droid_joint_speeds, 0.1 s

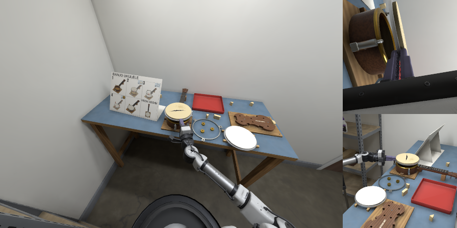R joints 88 64 -113 133 -30 -37 -5, 755 -5 99, 97 23 -1, 1 0 100, 5. Torso joints 659. Base. Camera 254 8 598, 75 7 -66, 9 -100 0

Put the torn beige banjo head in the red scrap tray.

[-0.28, 0.20, 0.34, 0.04, 0.42, -0.44, -0.09, 1.00, 0.001, 0.000, 0.000, 0.00]
